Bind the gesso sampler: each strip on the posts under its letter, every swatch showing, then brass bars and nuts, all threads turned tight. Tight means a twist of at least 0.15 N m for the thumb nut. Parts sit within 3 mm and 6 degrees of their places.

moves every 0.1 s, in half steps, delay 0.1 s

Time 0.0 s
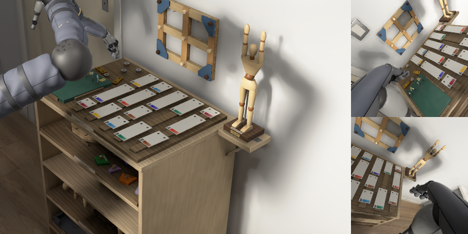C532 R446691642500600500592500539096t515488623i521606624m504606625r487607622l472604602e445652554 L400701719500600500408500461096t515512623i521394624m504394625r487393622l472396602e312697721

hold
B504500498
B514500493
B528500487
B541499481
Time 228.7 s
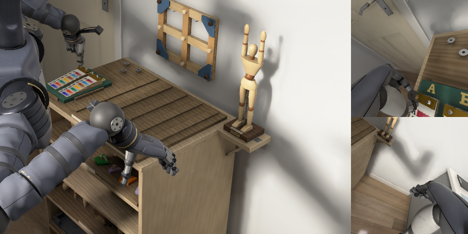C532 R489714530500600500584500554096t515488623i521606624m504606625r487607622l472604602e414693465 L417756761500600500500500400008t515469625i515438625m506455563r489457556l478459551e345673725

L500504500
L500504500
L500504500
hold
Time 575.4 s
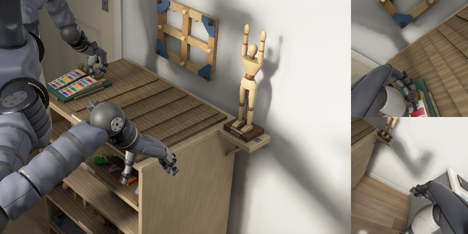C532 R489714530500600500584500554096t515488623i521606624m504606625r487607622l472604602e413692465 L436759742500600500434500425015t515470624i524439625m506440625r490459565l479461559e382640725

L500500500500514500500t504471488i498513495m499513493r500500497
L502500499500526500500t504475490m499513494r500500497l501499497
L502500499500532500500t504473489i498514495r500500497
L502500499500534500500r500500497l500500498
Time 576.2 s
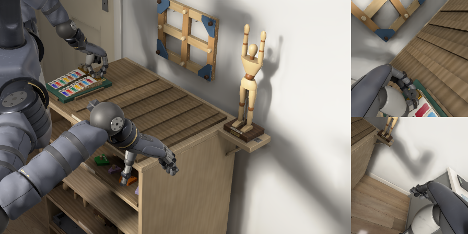C532 R489714530500600500584500554096t515488623i521606624m504606625r487607622l472604602e413692465 L436759742500600500409501458012t519468624i523438625m506444624r490459558l479460553e370645725

L501502496501534502500t499465483l500499499
L503502495498534501500r499499499l500499499
L503502495498534501500
L503502495500534500500t495466483i498522491m499510495r500499499l500499499
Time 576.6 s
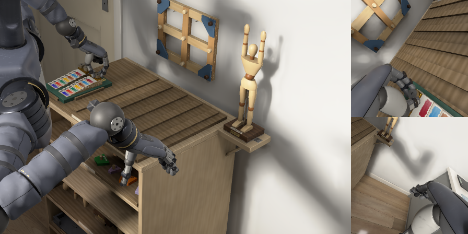C532 R489714530500600500584500554096t515488623i521606624m504606625r487607622l472604602e413692465 L436759743500600500402500482011t522467623i523437625m506445624r490458557l478459551e364650726

L503502495500522500500
L503500495498510501500
Lt492467484r499499500
hold
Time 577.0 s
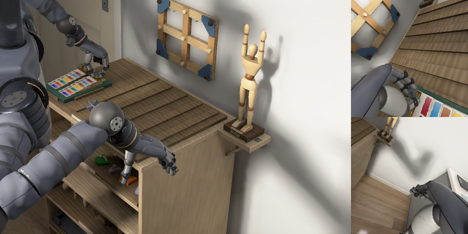C532 R489714530500600500584500554096t515488623i521606624m504606625r487607622l472604602e413692465 L436759742500600500400500492009t522466623i526439625m505445624r490457556l478458551e361652726

L503500495500502500500
hold
Lt491467484i494520492
L503500497499502498500
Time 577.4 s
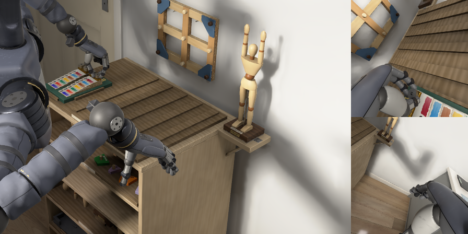C532 R489714530500600500584500554096t515488623i521606624m504606625r487607622l472604602e413692465 L436759742500600500400500493009t521466623i526439625m505445624r489457556l478458551e361652726

hold
L503500497498502501500t490467484i496521491
hold
hold
